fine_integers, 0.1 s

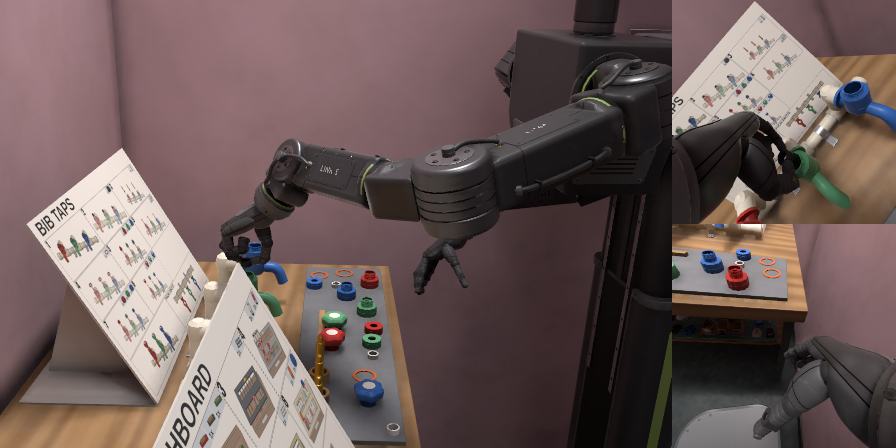R 207 -198 -25, -3 54 -84, 84 -44 -31, 81, tips 13 -10 103, 18 89 104, 3 90 105, -11 90 102, -24 88 86. L 599 39 128, 0 0 -100, -94 34 0, 7, tips 14 -25 90, 15 -52 92, 6 -37 56, -8 -35 49, -18 -34 45. Camera 573 1100 570, -11 -94 -33, -99 10 3
20714,-19783,-2460,-22858,-12564,-3338,8060,1256,-1038,10328,1774,8900,10427,331,8963,10528,-1054,8991,10218,-2367,8785,8576,59903,3946,12844,17996,-25739,24,713,1417,-2452,9045,1513,-5184,9213,563,-3665,5563,-834,-3491,4938,-1771,-3384,4473

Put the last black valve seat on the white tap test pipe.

20724,-19781,-2463,-22858,-12561,-3336,8060,1252,-1034,10330,1776,8898,10428,330,8961,10529,-1056,8989,10218,-2368,8783,8577,60004,3941,11669,18002,-25744,33,0,1424,-2655,8943,1579,-4780,9012,562,-3660,5596,-843,-3490,4935,-1733,-3383,4490
